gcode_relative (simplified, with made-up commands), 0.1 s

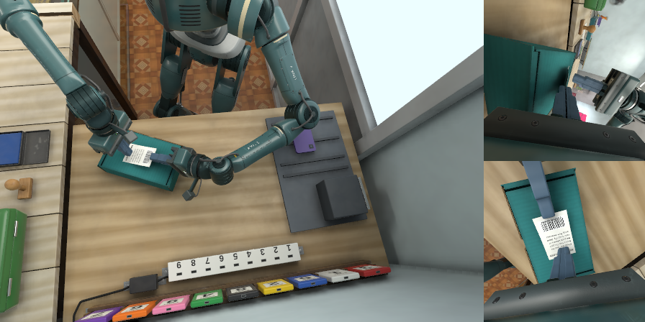R 506 44 101, 10 18 -98, 98 14 13, 0. L 485 122 91, 16 -94 -30, 4 -30 95, 0. Base. Camera 634 396 836, -32 -6 -95, -42 90 9

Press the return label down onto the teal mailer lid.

T1 G91 G1 X-0.5 Y1.2 Z-5.2 A0.0 B0.0 C0.0 S0.2
T2 G91 G1 X0.0 Y0.0 Z0.0 A0.0 B0.0 C0.0 S0.4
